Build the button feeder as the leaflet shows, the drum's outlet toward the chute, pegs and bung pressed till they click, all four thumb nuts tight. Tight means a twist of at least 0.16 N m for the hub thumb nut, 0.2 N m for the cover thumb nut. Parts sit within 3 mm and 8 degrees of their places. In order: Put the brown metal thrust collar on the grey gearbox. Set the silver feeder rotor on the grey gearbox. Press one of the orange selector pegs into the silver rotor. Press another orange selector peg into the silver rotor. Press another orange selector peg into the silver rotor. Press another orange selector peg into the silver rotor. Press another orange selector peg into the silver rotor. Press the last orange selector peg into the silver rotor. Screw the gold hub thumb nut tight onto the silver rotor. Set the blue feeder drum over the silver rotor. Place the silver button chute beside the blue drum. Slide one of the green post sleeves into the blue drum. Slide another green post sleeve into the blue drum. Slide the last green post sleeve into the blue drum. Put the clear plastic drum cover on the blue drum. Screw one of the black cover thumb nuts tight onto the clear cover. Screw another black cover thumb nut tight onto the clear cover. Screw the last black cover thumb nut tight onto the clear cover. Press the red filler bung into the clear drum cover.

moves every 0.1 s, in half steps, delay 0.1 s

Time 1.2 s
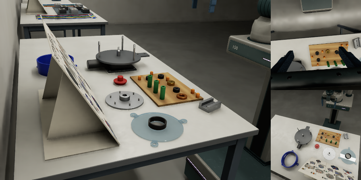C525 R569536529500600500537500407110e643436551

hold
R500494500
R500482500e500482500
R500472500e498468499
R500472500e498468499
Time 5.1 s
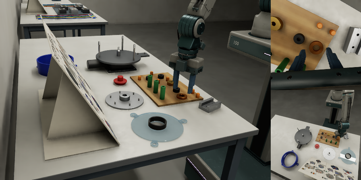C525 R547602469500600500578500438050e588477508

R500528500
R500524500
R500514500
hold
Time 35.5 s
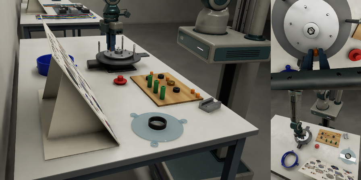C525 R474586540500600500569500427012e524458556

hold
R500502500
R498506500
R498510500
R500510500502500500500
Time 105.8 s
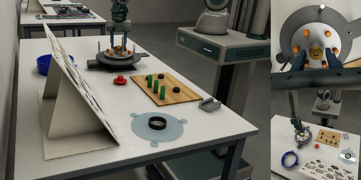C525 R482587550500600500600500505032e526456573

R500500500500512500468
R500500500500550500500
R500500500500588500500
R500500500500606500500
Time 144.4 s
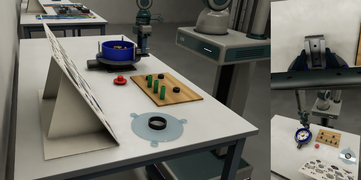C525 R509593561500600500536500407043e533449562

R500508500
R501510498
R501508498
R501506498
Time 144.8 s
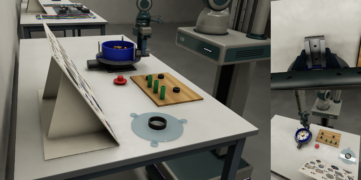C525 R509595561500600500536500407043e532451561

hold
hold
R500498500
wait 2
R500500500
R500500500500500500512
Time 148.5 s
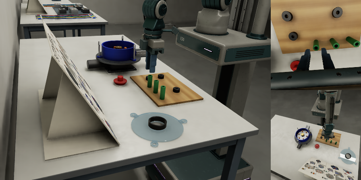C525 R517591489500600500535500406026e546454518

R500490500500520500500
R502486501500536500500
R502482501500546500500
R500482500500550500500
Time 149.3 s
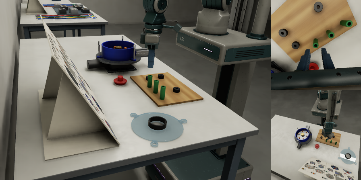C525 R517585489500600500481500402026e553451516

R500500500500516500500
R500500500500516500500
R502500501500516500500
R502500501500516500500
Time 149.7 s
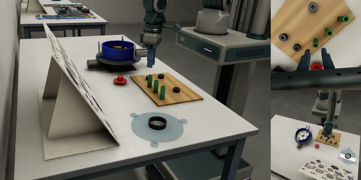C525 R517585489500600500469500405026e554451515

R499502502500518500500
R499506502502524501500
R500510500502532501500
R501520498500536500500
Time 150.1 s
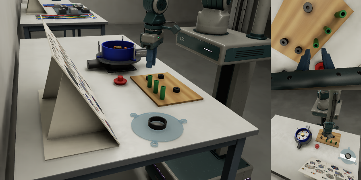C525 R518587489500600500452500412026e555452513

R500530500500536500500
R499534502500522500500
R500534500500508500500
R500532500
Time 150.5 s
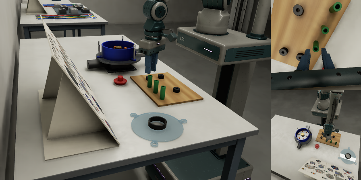C525 R518594489501600500437501422026e553457509

R500530500
R500528500
R500526500
R502514501
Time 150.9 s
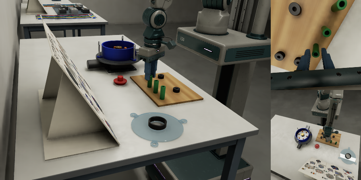C525 R518600489501600500437501422026e549461507

R501504503500500500473
hold
hold
hold
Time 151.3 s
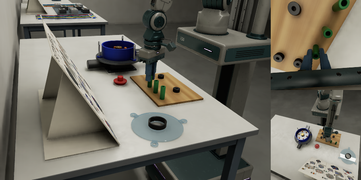C525 R518601489500600500437501422016e549462506

R500500500
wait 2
R500478500
R499454502
R496432511
R490418524
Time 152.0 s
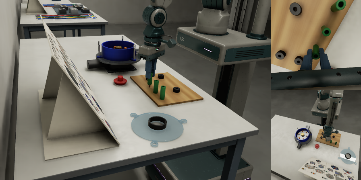C525 R517592490500600500437500422016e553456510

R485412542500500500500
R481414555
R475420565
R473426571
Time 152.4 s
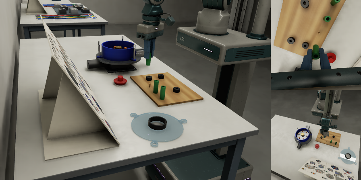C525 R514575499500600500437500422016e560444524

R471434577
R471442583
R469458589
R466474590
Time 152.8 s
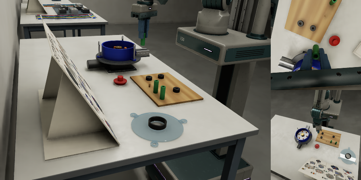C525 R507561517500600500437500422016e564438537

R468502584
R473524571
R482536547
R491538525
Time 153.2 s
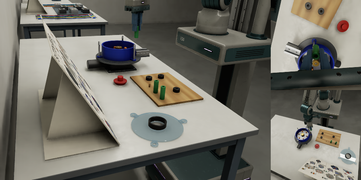C525 R501563534500600500437500422016e558439541

R497524509
hold
R500500500
hold
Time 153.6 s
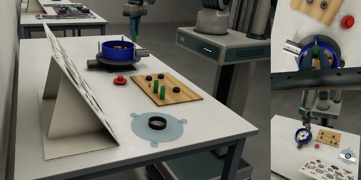C525 R500567536500600500437500422016e555440540

hold
R501504498
R503508499
R503510499
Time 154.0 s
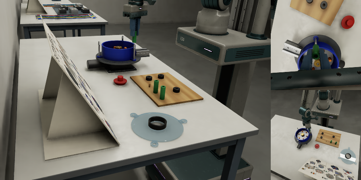C525 R500568535500600500437500422016e555440539

R503510499
R500508500
R500506500
R500506500
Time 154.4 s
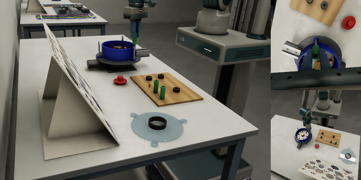C525 R501570535500600500437500422016e553441539

R500508500
R500510500
R500510500
R500510500
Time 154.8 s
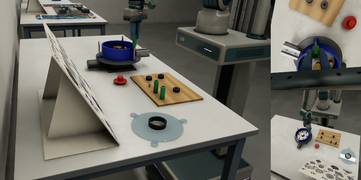C525 R501572535500600500437500422016e552442538

R500512500
R500512500
R500512500
R500510500
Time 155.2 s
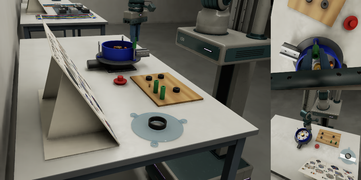C525 R500574535500600500437500422016e550443537

R500510500
R500512500
R500512500
R500510500
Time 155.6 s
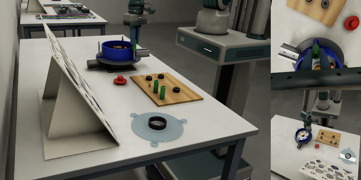C525 R500577535500600500437500422016e548444537

R502510501
R502512501
R500512500
R500512500
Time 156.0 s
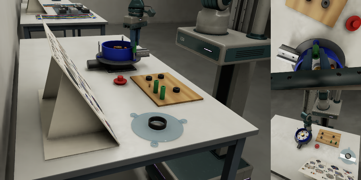C525 R501579535500600500437500422016e546446536

R500510500
R500510500
R500510500
R500512500
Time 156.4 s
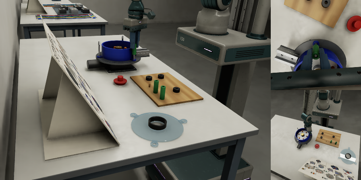C525 R501582535500600500437500422016e544447536

R500512500
R500512500
R500510500
R500510500
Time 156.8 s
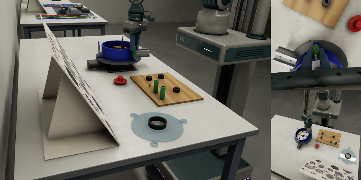C525 R501584535500600500437500422016e542448536

R500512500
R500512500
R500510500
R500506500
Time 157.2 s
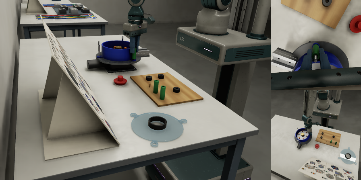C525 R501587535500600500437500422016e540450535

hold
R500502500
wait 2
R500502500498500499511
hold
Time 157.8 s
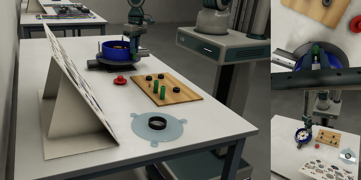C525 R501587535500600500437500422027e540450536

R500500500
hold
hold
hold
R499480502
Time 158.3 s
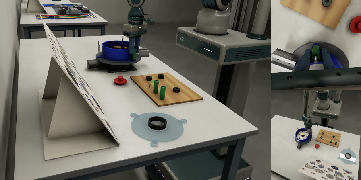C525 R501587535500600499437500422027e539450536

R500458500
R505440491
R510436478
R520442456502498501500
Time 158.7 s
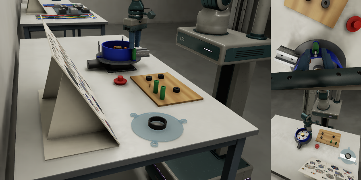C525 R501577534500600499437499422027e549444537

R527452433502496501500
R533470416500494500500
R534488408500492500500
R534502404500492500500
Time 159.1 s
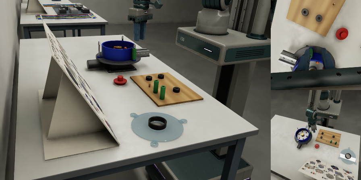C525 R508569519500600500440500420027e560440533

R534512404500492500500
R533522406500490500500
R529528406500490500500
R528538408500492500500
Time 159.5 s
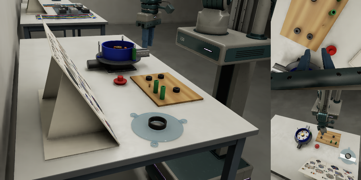C525 R515572498500600500446500416027e562444522

R528546412500492500500
R526556426498492499500
R519562439498494499500
R511556462
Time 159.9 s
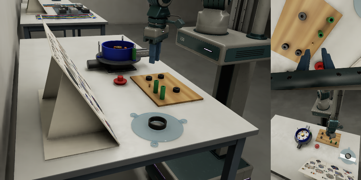C525 R521583480500600501451501413027e561453508

R507544481
R501524496
hold
hold
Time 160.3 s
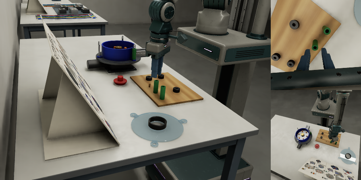C525 R522591476500600500451500413027e559457505

hold
R500502500500494500500
R502504501500490500500
R502504501500488500500
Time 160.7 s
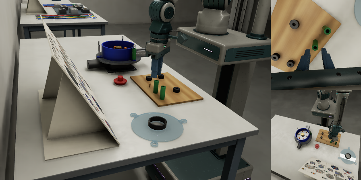C525 R522591476500600500454500411027e558458505

R502504501500488500500
R502504501500488500500
R502506501500488500500
R502508501500488500500
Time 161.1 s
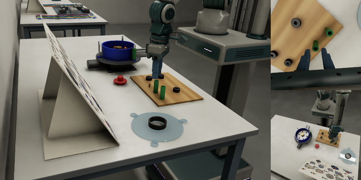C525 R523592476500600500462500407027e557458505

R502514501500490500500
R502522501
R500528500500498500500
R500530500
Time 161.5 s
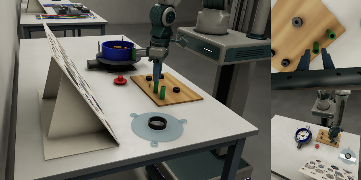C525 R523596476500600500467500405027e555461503

R500528500
R500516500
R500504500
hold
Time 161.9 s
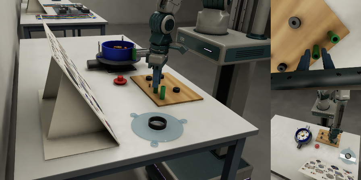C525 R523600476500600500468500405027e553463502

R500500500500500500473
hold
hold
hold
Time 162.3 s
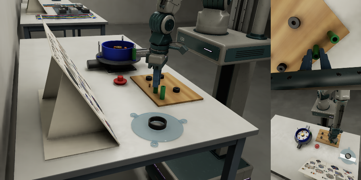C525 R523601476500600500468500405017e553463501

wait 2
R499478502
R499454504
R495434515500492500500
R488426534500482500500
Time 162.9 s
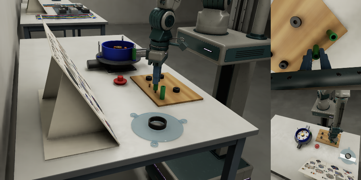C525 R523594477500600500469500405017e556457506

R476422562500470500500
R468426586501458498500
R462434601501450498500
R461444607501446498500
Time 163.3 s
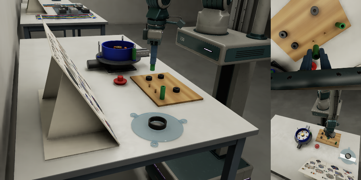C525 R517578492500600500494500400017e556445525

R460448609500446500500
R459452611500444500500
R459456611503442499500
R459460613503442499500
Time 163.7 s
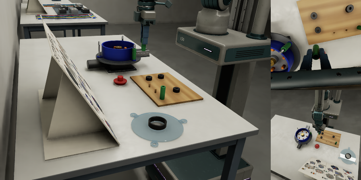C525 R508566516500600499536499407017e557439543

R458464615500442500500
R458466615500442500500
R456472614502440501500
R457478612502440501500
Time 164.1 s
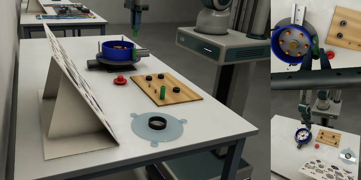C525 R498558541500600499572499431017e557436556

R457490610500442500500
R459504606500444500500
R465524594502450501500
R471540577502458501500
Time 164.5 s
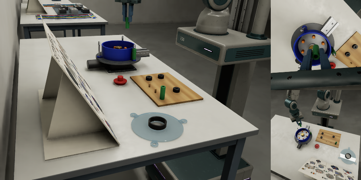C525 R489558564500600499594499467017e551439565

R483548549500472500500
R491544525500486500500
R497526508
R500508500501498503500
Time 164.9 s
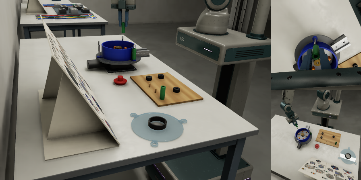C525 R485567574501600499599499484017e543443570

hold
R500498500500500500500
hold
hold
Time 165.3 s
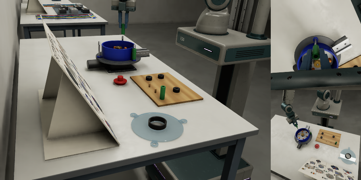C525 R486567574500600500599500485017e544443569

R500502500
R498504499
R497508497
R497510497
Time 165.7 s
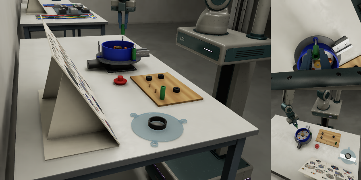C525 R485568573500600500599500485017e543443569

R498508499
R500506500
R502506501
R500508500
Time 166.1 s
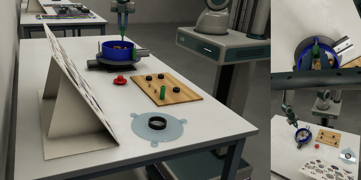C525 R485570573500600500599500485017e541444569

R500510500e492504493
R500510500
R501510498
R500510500
